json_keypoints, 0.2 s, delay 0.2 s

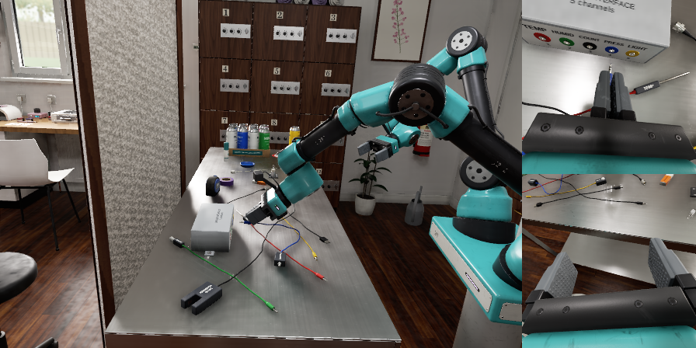R 382 -357 162, 80 46 -38, 50 -87 1, 94. L 772 85 48, 77 11 -63, 14 -99 0, 4. Camera 639 1025 479, 11 -95 -30, -99 -13 4
{"right": {"points": [285.8, -412.4, 208.1, 353.5, -308.0, 161.8, 410.4, -406.8, 162.5]}, "left": {"points": [679.6, 72.1, 123.4, 773.6, 73.1, 47.9, 770.3, 96.5, 47.8]}}

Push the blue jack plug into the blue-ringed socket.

{"right": {"points": [285.7, -412.4, 208.1, 353.5, -307.9, 161.8, 410.3, -406.8, 162.5]}, "left": {"points": [696.5, 74.9, 124.3, 789.7, 78.0, 48.1, 786.7, 97.9, 48.0]}}
